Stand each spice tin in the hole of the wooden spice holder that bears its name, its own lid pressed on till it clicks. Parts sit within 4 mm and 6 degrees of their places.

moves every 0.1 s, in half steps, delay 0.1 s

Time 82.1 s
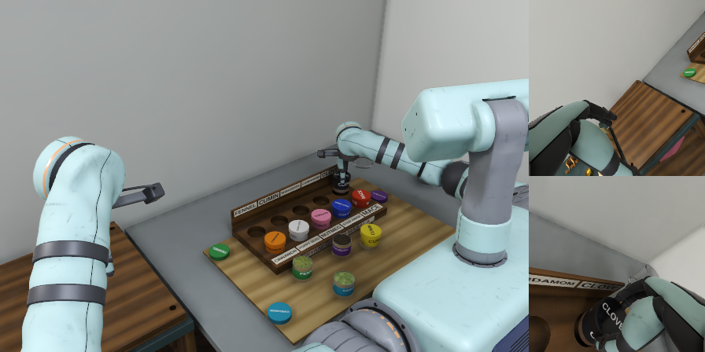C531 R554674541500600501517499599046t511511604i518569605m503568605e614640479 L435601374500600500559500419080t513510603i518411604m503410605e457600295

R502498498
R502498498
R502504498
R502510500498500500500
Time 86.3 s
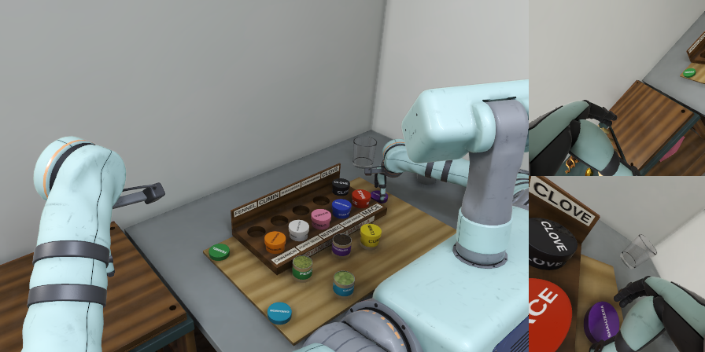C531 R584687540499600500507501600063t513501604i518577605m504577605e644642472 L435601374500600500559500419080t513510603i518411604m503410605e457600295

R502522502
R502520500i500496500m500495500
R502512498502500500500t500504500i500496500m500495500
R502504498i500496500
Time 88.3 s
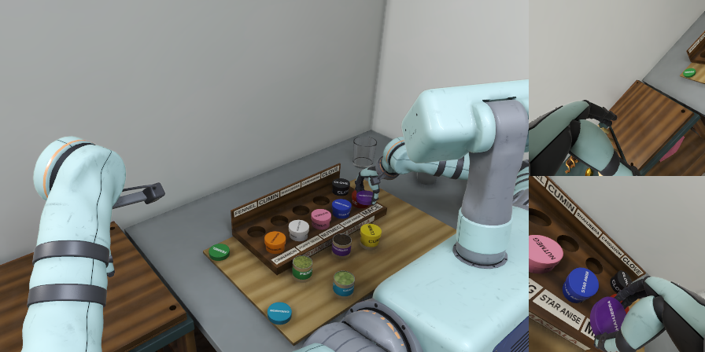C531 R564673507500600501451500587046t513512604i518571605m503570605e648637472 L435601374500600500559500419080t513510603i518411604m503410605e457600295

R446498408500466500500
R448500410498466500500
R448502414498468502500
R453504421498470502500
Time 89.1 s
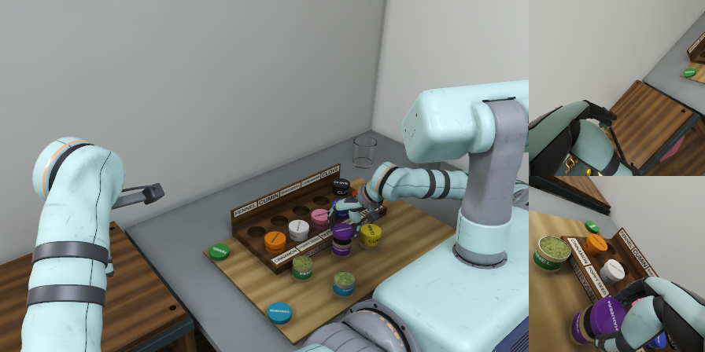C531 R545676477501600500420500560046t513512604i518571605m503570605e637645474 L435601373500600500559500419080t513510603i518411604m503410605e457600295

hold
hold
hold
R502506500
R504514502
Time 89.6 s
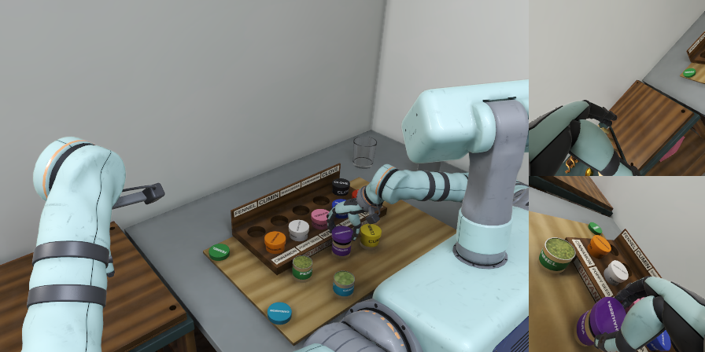C531 R545677476500600500420500560046t513512604i518571605m503570605e637646473 L435601373500600500559500419080t513510603i518411604m503410605e457600295

R504518502
R502520500500498502500
R502520498
R502518498502500500500
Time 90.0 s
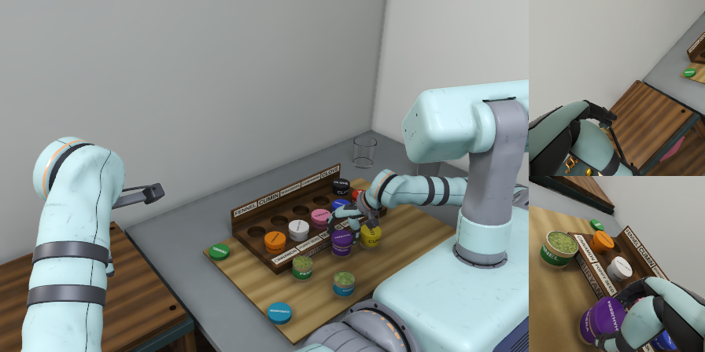C531 R545681477500600500420500559046t513512604i518571605m503570605e638648472 L435601373500600500559500419080t513510603i518411604m503410605e457600295

R502518498
R502522500
R502522500
hold
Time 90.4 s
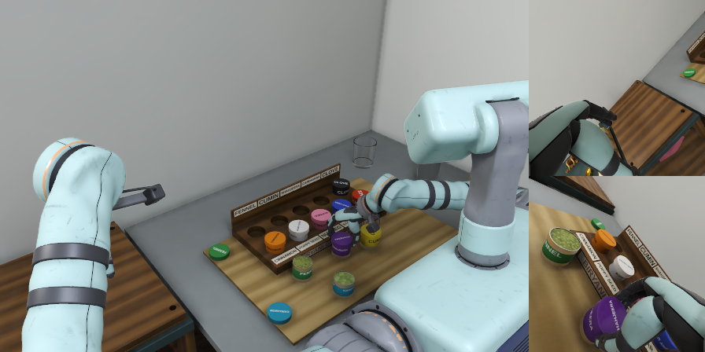C531 R545683477499600501420499559046t512512604i517571605m503570605e638649471 L435601373500600500559500419080t513510603i518411604m503410605e457600295

hold
R504524500
R504526500
hold
hold
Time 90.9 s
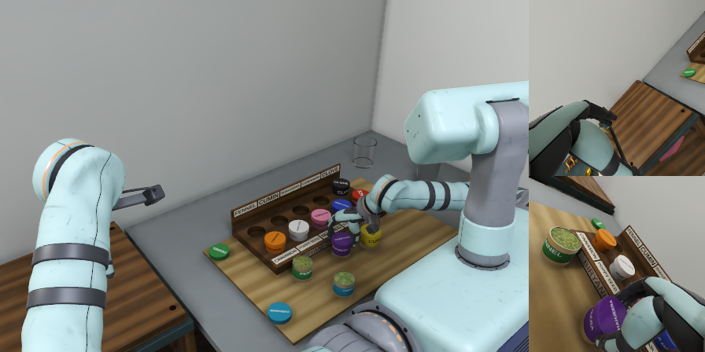C531 R545683476499600502420498559046t512512604i517571605m503570604e638650471 L435601373500600500559500419080t513510603i518411604m503410605e457600295

hold
R502500500496494498500
R502476504496486498500
R493442516498478500500
R484410529500472500500
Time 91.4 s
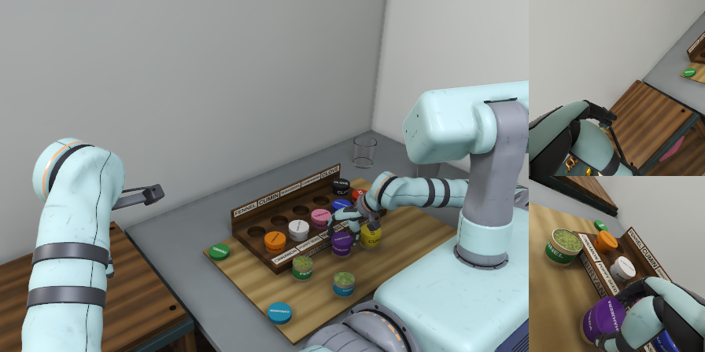C531 R545682477500600500417500555046t512512604i518571605m503570605e638647472 L435602374500600500559500419080t513510603i518411604m503410605e457600295

R473410548502470500500
R461426565500468500500
R452448579500468502500
R450468589500468502500
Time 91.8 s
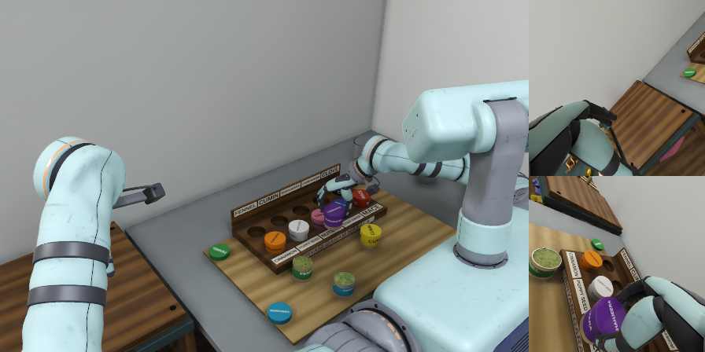C531 R539664487501600500406501535046t513512604i518571605m503570605e633636478 L435601373500600500559500419080t513510603i518411604m503410605e457600295

R447490593500468500500e419508510
R450510591502470500500e410514504
R457536577504472500500
R466554560504472500500
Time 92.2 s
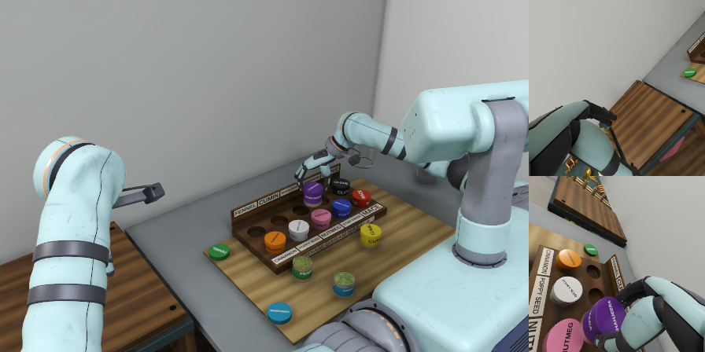C531 R526662510500600499400500508046t513512604i518571605m503570605e611637481 L435601374500600500559500419080t513510603i518411604m503410605e457600295

R479556537502478500500
R493546516502486500500t502531491m501490498
R500526504
R504508500502498500500
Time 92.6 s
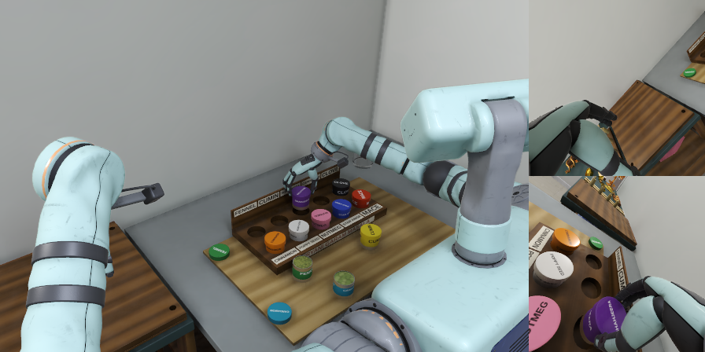C531 R521673517500600500400500494046t512512604i518571605m503570605e603640479 L435601374500600500559500419080t513510603i518411604m503410605e457600295

hold
hold
R502504498
R504512498
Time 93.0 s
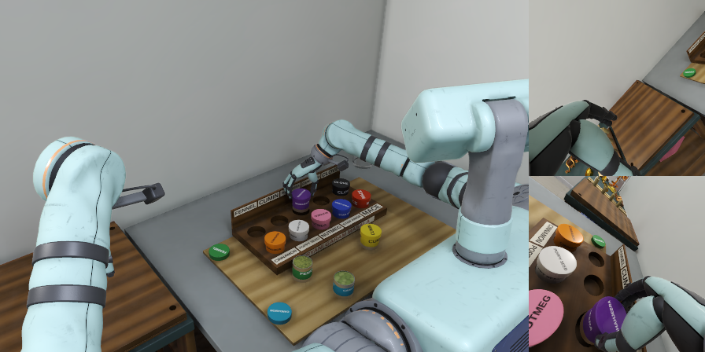C531 R521674517500600500400500493046t512512604i518571605m503570605e603641479 L435601373500600500559500419080t513510603i518411604m503410605e457600295

R504516498
R504514498
R502508498
hold
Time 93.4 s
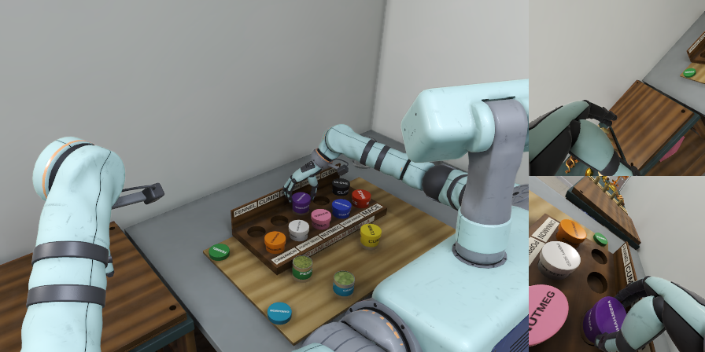C531 R522678517500600500400500493046t512512604i518571605m503570605e603642478 L435601374500600500559500419080t513510603i518411604m503410605e457600295

hold
hold
R504508500
R504518500t502524495i499484498m500492499
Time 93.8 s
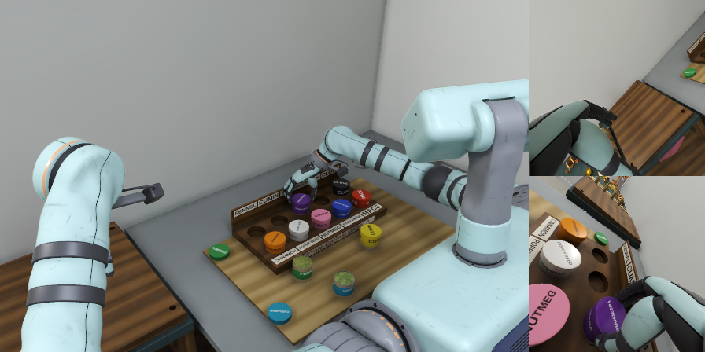C531 R522679517500600500400500493046t512512604i518571605m503570605e603643478 L435601373500600500559500419080t513510603i518411604m503410605e457600295

R502512498t501508499i500495500m500497500
R502502498t500499500i500501500m500501500
Rt500499500i500501500m500501500
R502498498t500499500i500502500m500502500
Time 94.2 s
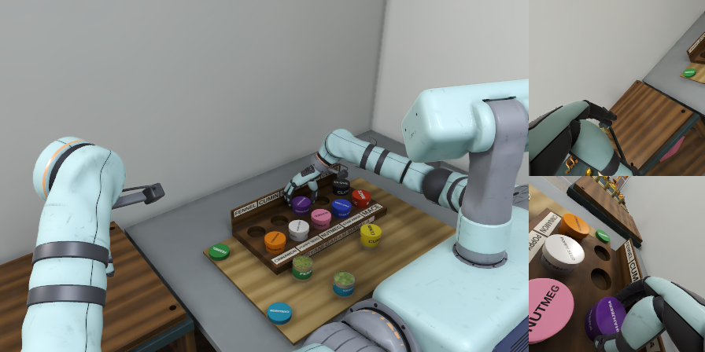C531 R522681517500600500400500493051t512509604i518573605m503572605e603644478 L435601373500600500559500419080t513510603i518411604m503410605e457600295

R502496498t500499500i500502500m500502500
R502492498t500494500i500506500m500506500
R502478498t501489500i500507500m500508500
R508464495t501492500i500504500m500505500
R532462478t501497500i500499500m500501500
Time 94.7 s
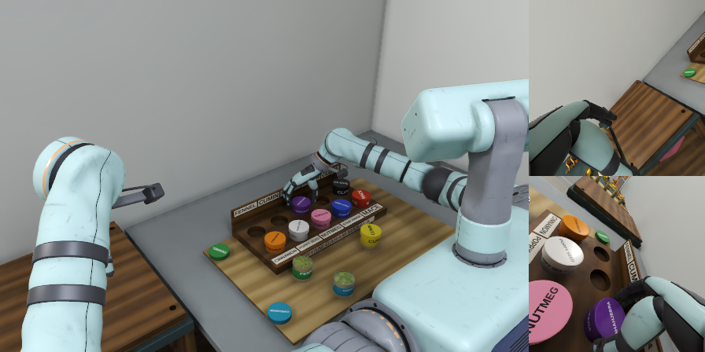C531 R522679517500600500400500493061t512504604i518578605m503577605e603643478 L435601374500600500559500419080t513510603i518411604m503410605e457600295

R557466460m500498500
R576478447t500501500
R582492442i500499500
R582498440
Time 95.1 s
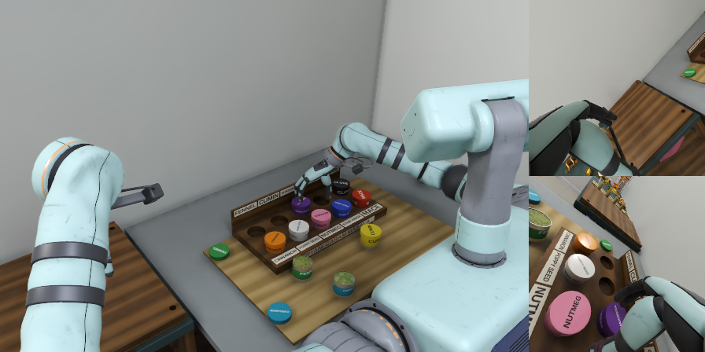C531 R532673509500600501400500494064t513501604i518578605m503578605e618643479 L435601373500600500559500419080t513510603i518411604m503410605e457600295

R582498440498500500500
R582498440
R582500440
R578506443
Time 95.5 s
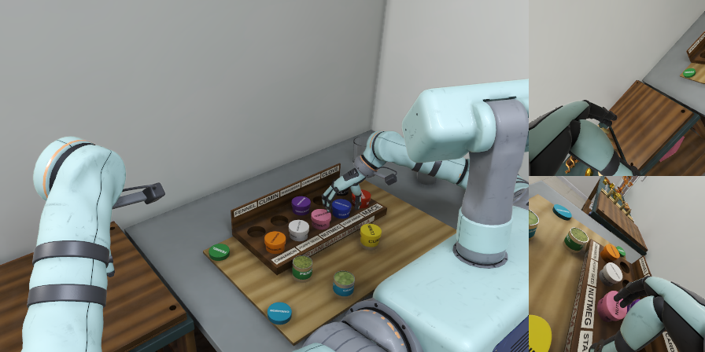C531 R552673495500600501400500494064t513501604i518577605m503577605e645641472 L435601374500600500559500419080t513510603i518411604m503410605e457600295

R570512449
R549518463
R527522480
R513514493
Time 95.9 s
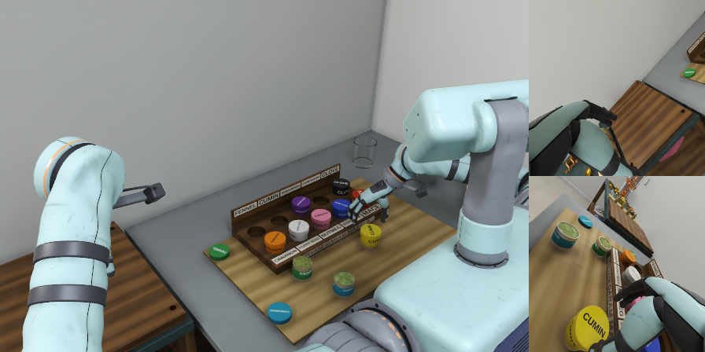C531 R564675486500600501400500494064t513501604i518577605m503577605e656639466 L435601373500600500559500419080t513510603i518411604m503410605e457600295

R504504498
hold
hold
R502510496t500503500i500497500m500497500e498516496
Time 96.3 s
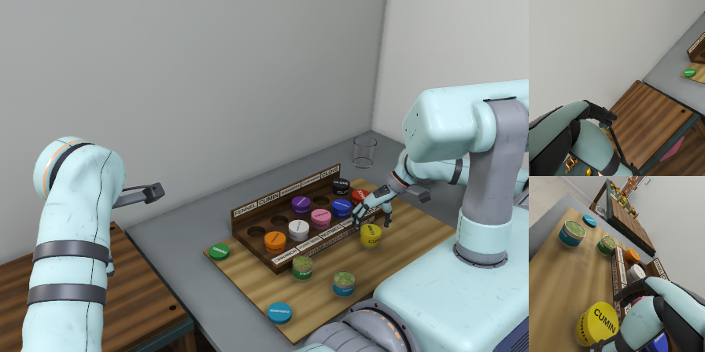C531 R565678485500600500400500494064t513501604i518577605m503577605e657640465 L435601374500600500559500419080t513510603i518411604m503410605e457600295

R502522498t500505500i500495500m500495500
R502520500t500505500i500495500m500495500
R502512498t500505500i500495500m500495500
Rt500501500i500499500m501500500
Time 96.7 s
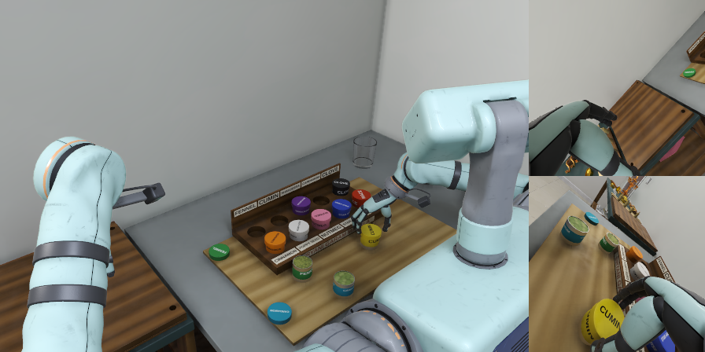C531 R566681485500600500400500494056t513505604i518573605m503573605e657643464 L435601374500600500559500419080t513510603i518411604m503410605e457600295

R502500498t500509500i500495500m500498500
Rt501519498i500488499m500495499
Rt502529495i499482498m500491499
Rt501524496i499484498
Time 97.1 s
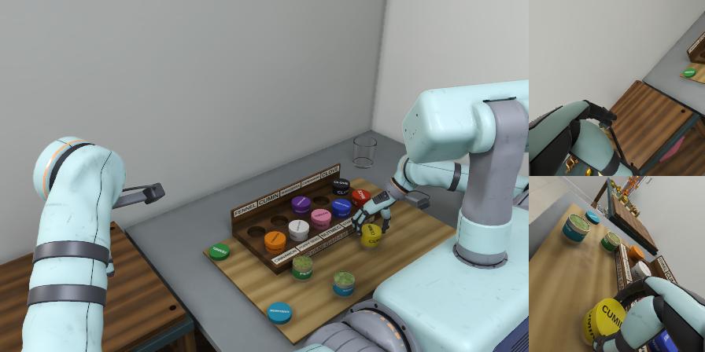C531 R566682485500600500400500494049t513509605i518571605m503571605e657643464 L435601373500600500559500419080t513510603i518411604m503410605e457600295

Rt501521496m500490499
R500494500t501522496i500483498
R498478500t502531492i499477496m501487498
R492456501t503533491i499476496
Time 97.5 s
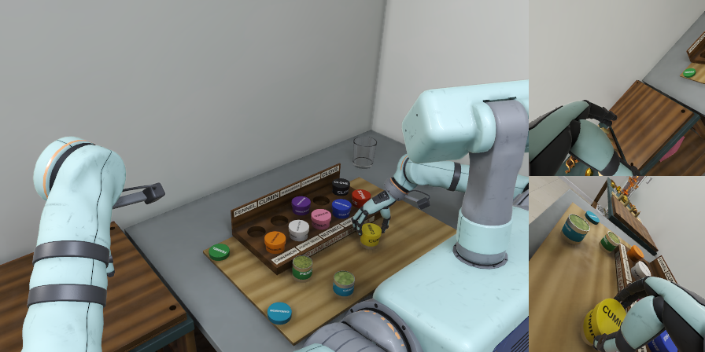C531 R565682485500600500400500494047t513510605i518569605m503570605e657643464 L435601374500600500559500419080t513510603i518411604m503410605e457600295

R469440508t503535490i499476495m501486497
R447432516
R426440525
R414454528
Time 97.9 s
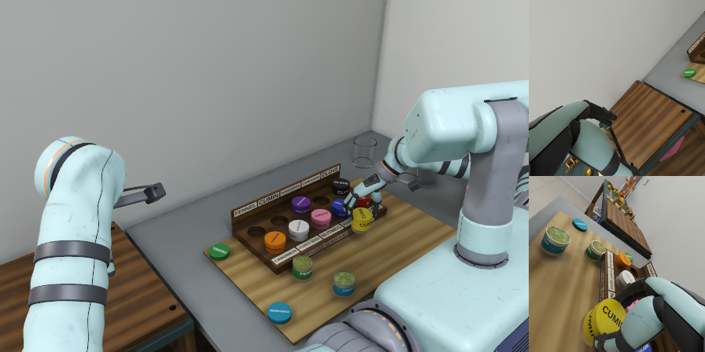C531 R554668489500600500400500493046t513510605i518569605m503569605e646638473 L435601374500600500559500419080t513510603i518411604m503410605e457600295

R408470530
R406482530500502502500
R406490532
R404496531e391510511
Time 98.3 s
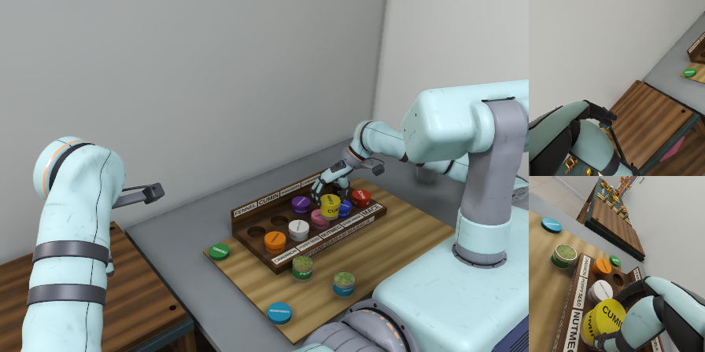C531 R536664495500600499400500494046t513510605i518569605m503569605e629638479 L435601374500600500559500419080t513510603i518411604m503410605e457600295

R404502531
R406508530
R416524528
R430538523
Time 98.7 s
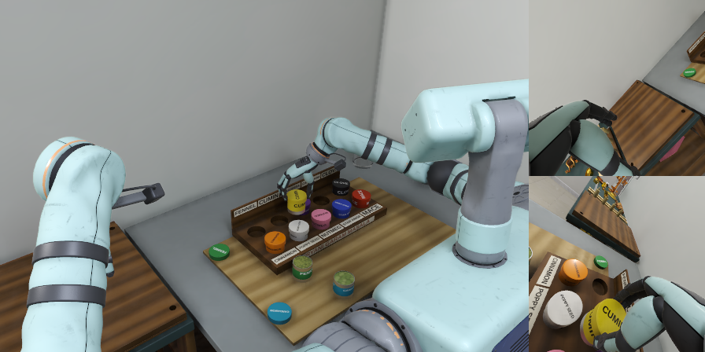C531 R512666503500600499400500494046t513511605i518569605m503569605e601638479 L435601373500600500559500419080t513510603i518411604m503410605e457600295

R455542515
R481536507
R498520502
R504506500
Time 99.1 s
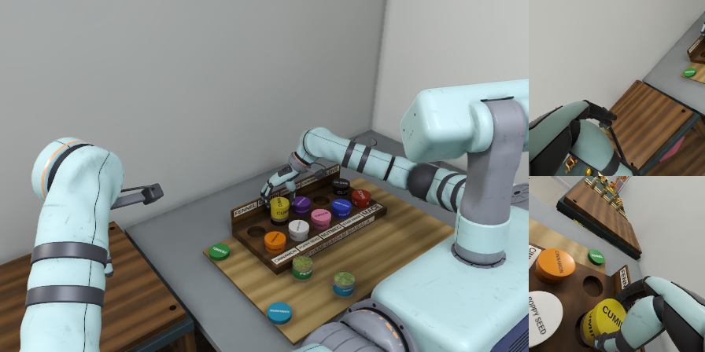C531 R505674505500600500400500494046t513511605i518569605m503569605e593640477 L435601373500600500559500419080t513510603i518411604m503410605e457600295

hold
hold
R500504498
R500510498
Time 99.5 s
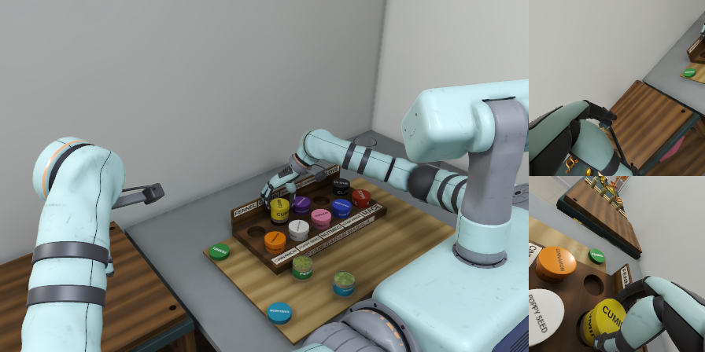C531 R505675505500600500400500494046t513511605i518569605m503569605e593641477 L435601373500600500559500419080t513510603i518411604m503410605e457600295

R502514498
R504514498
R504508498
hold
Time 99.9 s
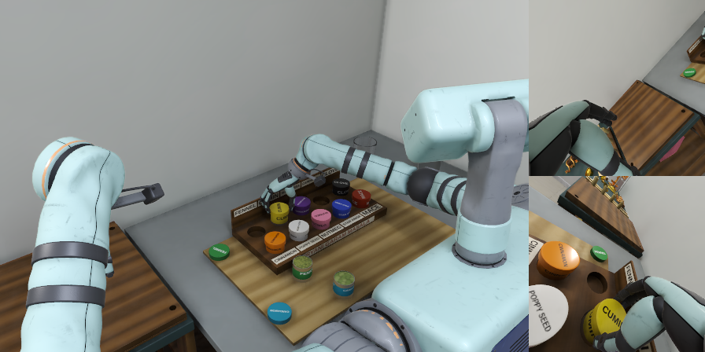C531 R505678505500600500400500494046t513511605i518569605m503569605e593642476 L435601373500600500559500419080t513510603i518411604m503410605e457600295

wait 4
R504496500
hold
hold
hold
R504508498
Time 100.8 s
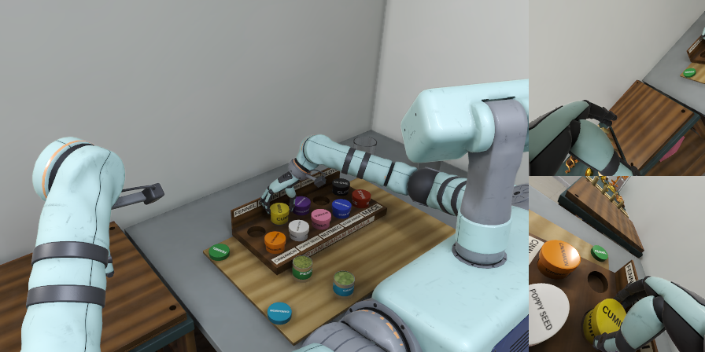C531 R505678505500600500400500494046t513511605i518569605m503569605e593643476 L435601373500600500559500419080t513510603i518411604m503410605e457600295

R504518498t502527494i499481497m501490498
R504512500t501509499i499494499m500496499
R502502500t500499500i500501500m500501500
R502500500t500499500i500501500
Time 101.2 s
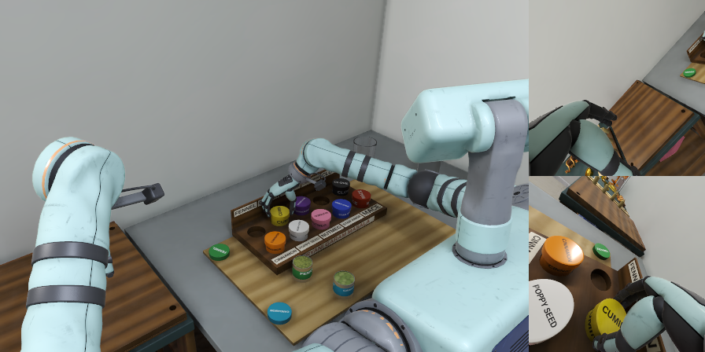C531 R506681505500600500400500494048t513509605i518570605m503570605e593644475 L435601373500600500559500419080t513510603i518411604m503410605e457600295

R504498500t500499500i500502500m500502500
R504496500t500499500i500502500m500503500
R502492500t500495500i500506500m500506500
R502478500500504500500t500491499i500509500m500508500
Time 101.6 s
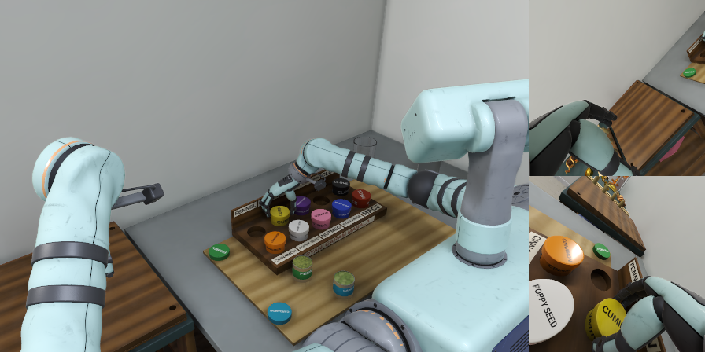C531 R505680505500600500400500494055t513506605i518573605m503574605e593644475 L435601374500600500559500419080t513510603i518411604m503410605e457600295

R502462498500508500500t500494500i500506500m500505500
R495440492500512500500t500498500i500501500m500501500
R479424483500516500500
R456438467500518500500
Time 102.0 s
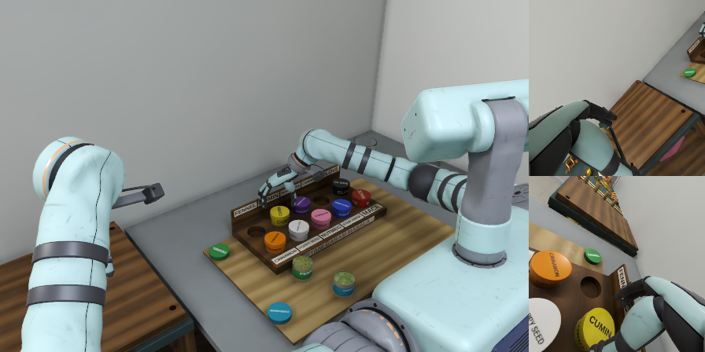C531 R503669503500600500400500503065t513501604i518578605m503578605e593638477 L435601373500600500559500419080t513510603i518411604m503410605e457600295

R435464453500520500500i500499500
R423486449500520500500
R422502446500518500500
R424516445502518502500
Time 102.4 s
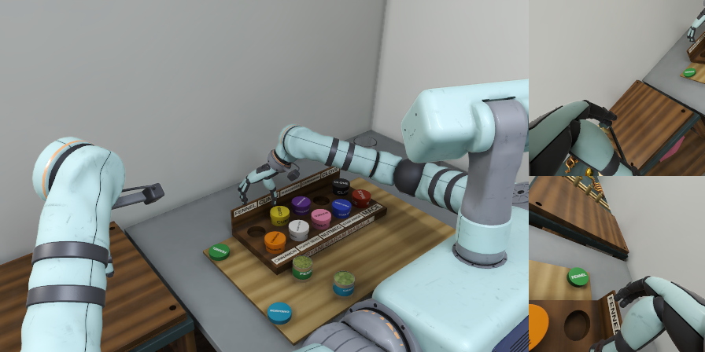C531 R489665494501600500401501516064t513501605i518577605m503578605e584635475 L435601373500600500559500419080t513510603i518411604m503410605e457600295

R427528447502520502500
R433540451500520500500
R437550456500518502500
R450560463502518502500
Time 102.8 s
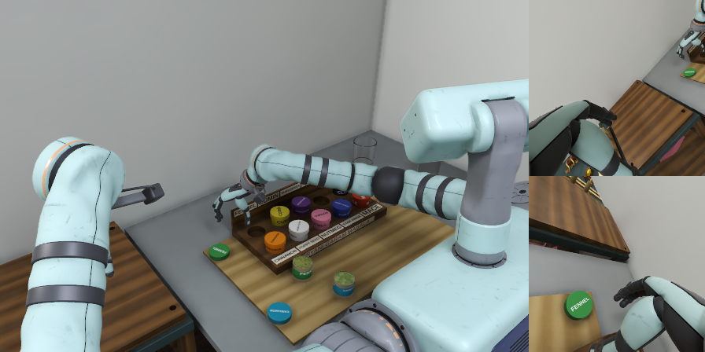C531 R471674482500600500405501533064t513501605i518577605m503577605e566636464 L435601373500600500559500419080t513510603i518411604m503410605e457600295

R466564472502516500500
R481554485500512500500
R494538494500508502500
R502520498
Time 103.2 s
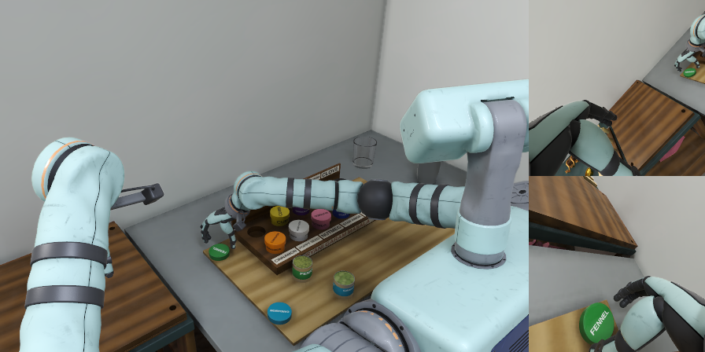C531 R465685478501600500409501541064t513501605i518577605m503577605e560638457 L435601373500600500559500419080t513510603i518411604m503410605e457600295

hold
hold
R502496498500502500500
hold
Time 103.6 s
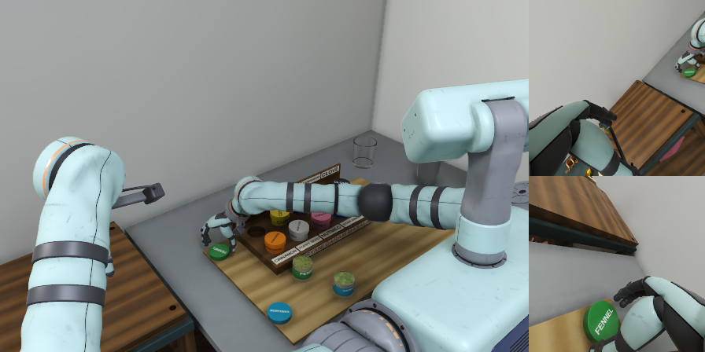C531 R465687478500600500409500542064t513501605i518577605m503577605e559639456 L435601373500600500559500419080t513510603i518411604m503410605e457600295

hold
R504510498t500503500i500497500m500497500
R504522498t500505500i500495500m500495500
R504520500m500495500
